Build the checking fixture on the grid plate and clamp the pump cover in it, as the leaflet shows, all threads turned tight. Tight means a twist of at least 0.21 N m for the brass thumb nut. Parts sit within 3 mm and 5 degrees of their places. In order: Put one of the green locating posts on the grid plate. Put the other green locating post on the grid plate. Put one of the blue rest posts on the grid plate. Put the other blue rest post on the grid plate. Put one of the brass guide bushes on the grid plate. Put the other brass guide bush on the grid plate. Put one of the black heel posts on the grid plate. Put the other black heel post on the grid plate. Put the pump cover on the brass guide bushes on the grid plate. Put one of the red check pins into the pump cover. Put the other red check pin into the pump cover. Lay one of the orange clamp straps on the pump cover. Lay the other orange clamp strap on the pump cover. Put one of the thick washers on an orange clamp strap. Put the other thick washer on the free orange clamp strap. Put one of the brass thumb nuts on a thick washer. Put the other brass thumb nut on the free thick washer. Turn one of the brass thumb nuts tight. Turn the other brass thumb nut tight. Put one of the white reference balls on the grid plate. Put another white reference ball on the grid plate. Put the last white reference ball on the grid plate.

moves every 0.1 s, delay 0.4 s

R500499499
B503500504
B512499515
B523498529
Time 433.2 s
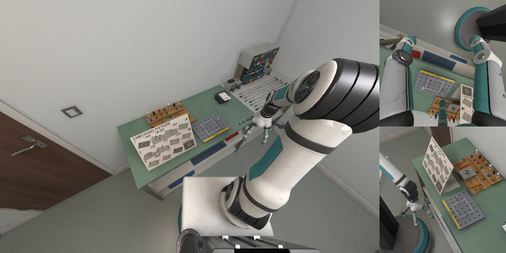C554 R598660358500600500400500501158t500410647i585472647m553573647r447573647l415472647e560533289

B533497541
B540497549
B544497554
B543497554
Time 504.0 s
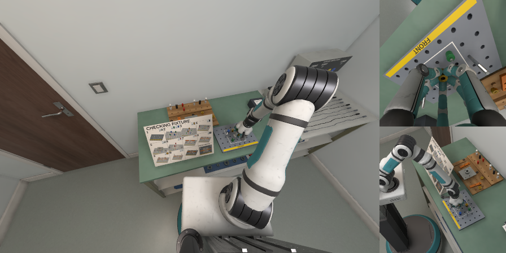C554 R587695373496599511478488597013t500485645i515495645m509512645r492511645l487496644e567549313

hold
hold
hold
R500499500t500523484i471510477m483473475l526509480
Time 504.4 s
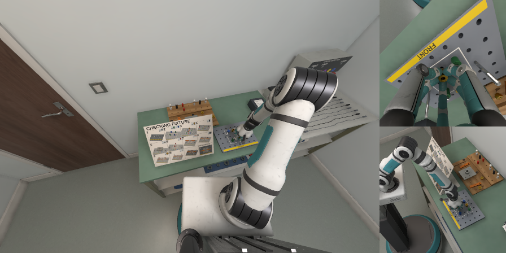C554 R589699370496599511477489597013t500485645i515495645m509512645r492511645l487496644e569550314

R499499501
hold
R500499499
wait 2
R501500499499500500500
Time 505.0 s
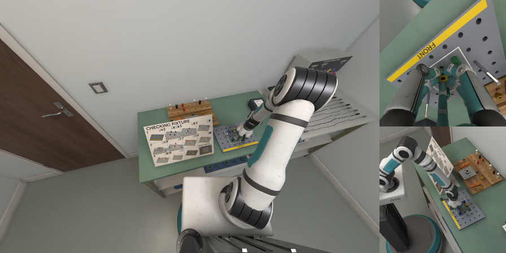C554 R589699370496599510477489597013t500485645i515495645m509512645r492511645l487496644e569550314

R502503499498500501500
R501504499498500501500
R501505499
R500504499
R500504499
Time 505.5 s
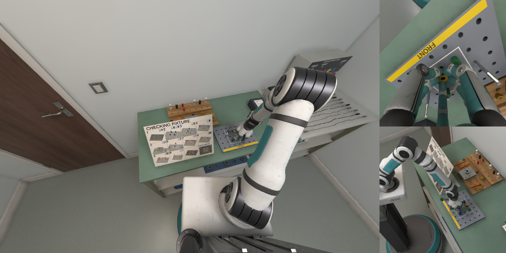C554 R589699370496599509477490597013t500485645i515495645m509512645r492511645l487496644e569550314

R500505499
R500499499
hold
hold
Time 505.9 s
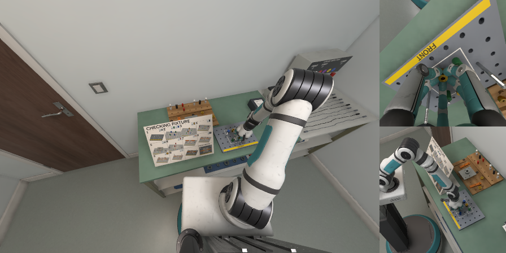C554 R589701370495600508477491597013t500485645i515495645m509512645r492511645l487496644e570552316

hold
hold
Rt500523483m484472475r519476477l526508481
hold
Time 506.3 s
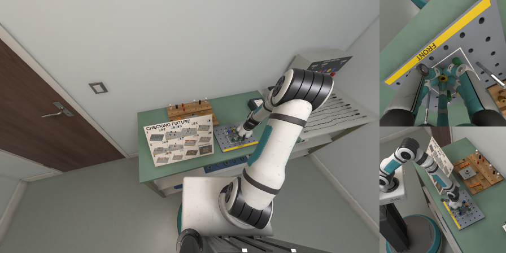C554 R589701370495600508477491597013t500485645i514495645m509512645r492511645l487496644e570552316

R500501499
R500503499
R500504499
R500506499
R499507499
R499507498
R500507498
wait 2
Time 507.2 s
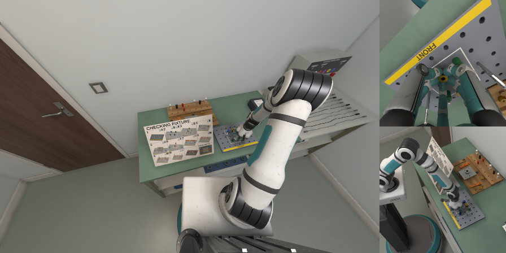C554 R589702371496600508477491597013t500486645i514495645m509512645r492512645l487496644e570553317

hold
R499509498
R499512498
R500513498t500522486m481474476r518474476l528509478
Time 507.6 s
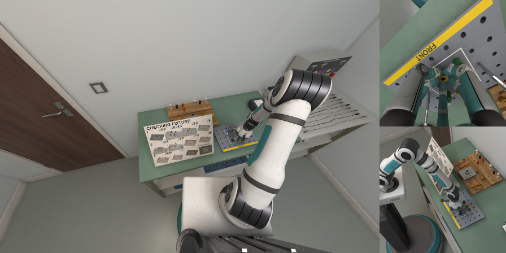C554 R590702371496600509477491597013t500486644i515495644m509512645r492512645l487496644e570553317

R500515498
R499516499
R499516499
R500516499
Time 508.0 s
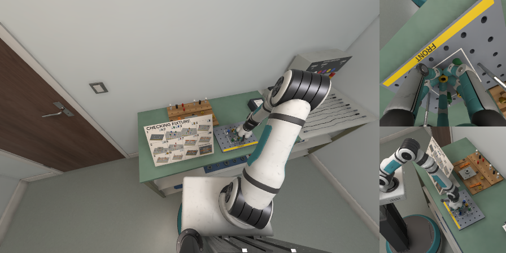C554 R590703371496600509477491597013t500486644i514495644m509512645r492512644l487496644e570553318

R499517499
R499516499
R499515499
R499516499
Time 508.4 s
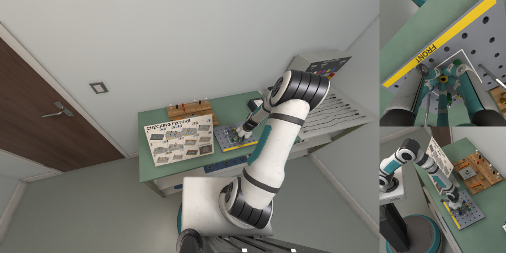C554 R590704371496600509477490597013t500486645i514494644m508512645r492511644l487496643e571554319

R499517499
hold
hold
R498513499
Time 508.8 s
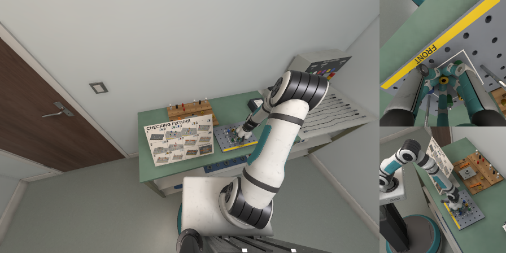C554 R590705371496600509477490597013t500486645i514493644m508513645r492511644l488496643e571555320

R498505499
R498496499
R499495499
R499496499
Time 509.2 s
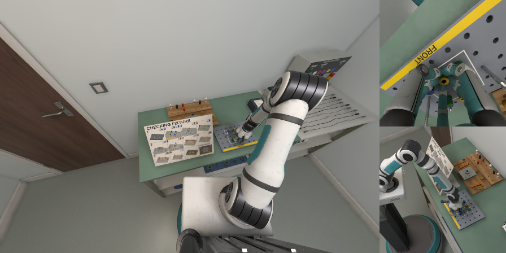C554 R590705371496600509477490597013t500486644i514493644m508514645r492511644l488496643e571555320

hold
Rt500522485i471512476m482472475r518475476
hold
hold
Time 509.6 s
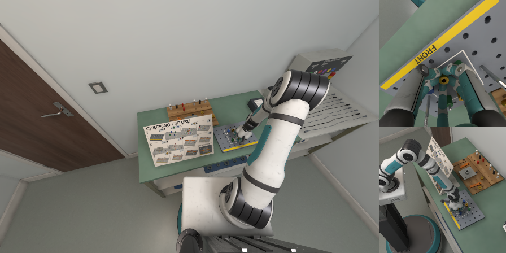C554 R589705370495600508477491597013t500486645i514493645m508514645r492511644l488496643e570554318

R500499499
hold
hold
hold
hold
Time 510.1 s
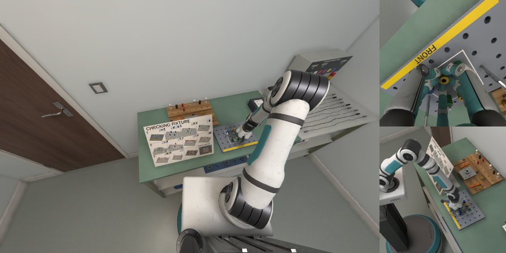C554 R589705370496600508477491597013t500486645i514493645m508514645r492511644l488496643e570554318

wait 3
Rt500516490i478509485m487479484r514482485l520507487
R500498499t500505497i493503496m496493496r504494496l506502496
R499497499t500499500i501500500m500501500r499500500l500500499
R499497499l499500500
Rt500500499m500500499r500500499
Rt500500499i500500499m500500499r500500499l500500499
Rt500499499i501500499m501500499r500500499l500500499
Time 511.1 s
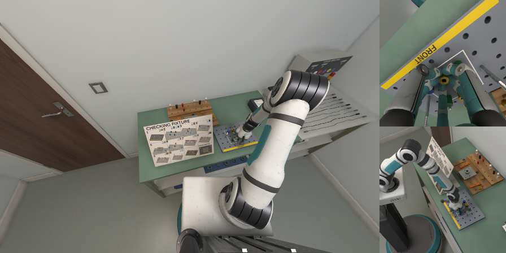C554 R589705370496600508477491597014t500486645i514492645m508514646r492511645l488496643e571554318

hold
Rr501500499
hold
R500496499
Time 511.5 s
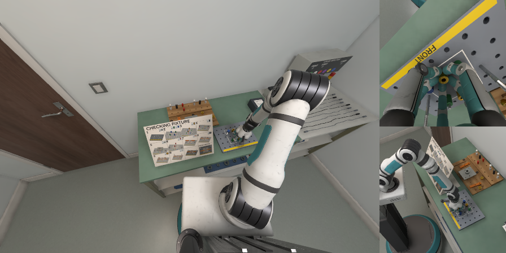C554 R589704370495600508477491597018t500484645i516492645m509516646r490513645l485495644e570554318

R500488499
R499478500l501501499
R495467503501498500500
R488461509501495500500t500499501i500501501m501501501r499501501l499500501
